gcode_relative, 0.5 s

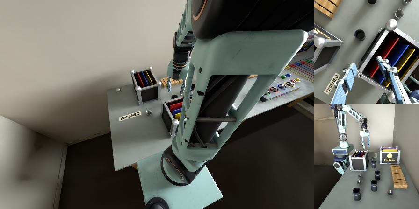R 383 -149 254, 7 -7 -100, -67 -75 1, 60. Base. Head -20 52. Camera -9 109 698, 58 -21 -79, -34 -94 0

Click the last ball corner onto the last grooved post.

G91 G1 X97.3 Y87.1 Z-2.8 A-2.4 B-2.3 C15.9 S60.2
